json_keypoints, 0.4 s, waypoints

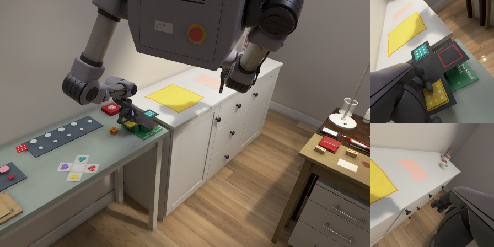R 623 -14 195, 0 0 -100, 100 0 0, 96, tips 15 -12 123, 26 105 124, 5 106 125, -16 106 122, -40 102 103. L 251 353 61, -25 5 -97, -95 16 25, 28, tips 16 -16 108, 24 -76 109, 5 -43 74, -11 -40 66, -27 -38 59. Base. Camera -777 -267 872, 80 25 -55, 36 -93 10
{"right": {"points": [622.6, -13.5, 315.3, 564.6, -13.5, 195.3, 680.6, -13.5, 195.3], "thumb": [15.0, -12.0, 123.1], "index": [25.9, 105.4, 124.4], "middle": [5.0, 106.3, 125.3], "ring": [-16.1, 106.2, 121.7], "little": [-39.7, 102.0, 103.2]}, "left": {"points": [281.1, 347.2, 177.2, 228.0, 356.6, 67.3, 274.0, 349.0, 55.1], "thumb": [15.8, -16.4, 108.3], "index": [23.6, -75.9, 109.1], "middle": [5.0, -43.2, 73.8], "ring": [-11.3, -40.1, 65.7], "little": [-27.1, -37.6, 59.3]}, "base": [0.0, 0.0, 0.000]}

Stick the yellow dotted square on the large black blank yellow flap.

{"right": {"points": [622.6, -13.6, 315.3, 564.6, -13.6, 195.3, 680.6, -13.6, 195.3]}, "left": {"points": [281.1, 346.7, 168.3, 228.7, 356.3, 58.1, 275.0, 348.6, 46.1], "thumb": [15.9, -16.2, 108.3], "index": [23.5, -76.1, 109.2], "middle": [5.0, -43.2, 73.9], "ring": [-11.4, -40.1, 65.8]}, "base": [0.1, 0.0, 0.000]}
